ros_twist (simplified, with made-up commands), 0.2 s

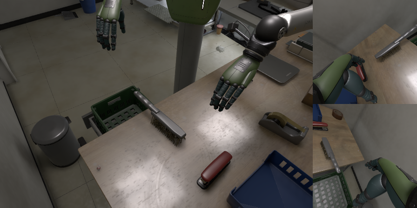R 548 -158 1154, 0 0 -100, 99 12 0, 96, tips 15 -12 123, 21 106 124, 4 106 125, -13 107 122, -28 104 102. L 616 255 1073, 1 0 -100, -89 46 -1, 96, tips 15 12 123, 21 -105 125, 4 -107 126, -13 -106 122, -28 -105 102. Camera 1133 217 1551, -62 -24 -74, -36 93 0

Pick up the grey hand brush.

right_twist: {linear: {x: 0.000, y: 0.000, z: 0.000}, angular: {x: 0.00, y: 0.00, z: 0.00}}
right_gripper: {position: 0.096}
right_thumb: {thumb_x: 0.000, thumb_y: 0.000, thumb_z: 0.000}
right_index: {index_x: 0.000, index_y: 0.000, index_z: 0.000}
right_middle: {middle_x: 0.000, middle_y: 0.000, middle_z: 0.000}
right_ring: {ring_x: 0.000, ring_y: 0.000, ring_z: 0.000}
right_little: {little_x: 0.000, little_y: 0.000, little_z: 0.000}
left_twist: {linear: {x: -0.072, y: 0.216, z: 0.074}, angular: {x: 0.03, y: 0.02, z: 0.06}}
left_gripper: {position: 0.096}
left_thumb: {thumb_x: 0.000, thumb_y: 0.000, thumb_z: 0.000}
left_index: {index_x: 0.000, index_y: 0.000, index_z: 0.000}
left_middle: {middle_x: 0.000, middle_y: 0.000, middle_z: 0.000}
left_ring: {ring_x: 0.000, ring_y: 0.000, ring_z: 0.000}
left_little: {little_x: 0.000, little_y: 0.000, little_z: 0.000}
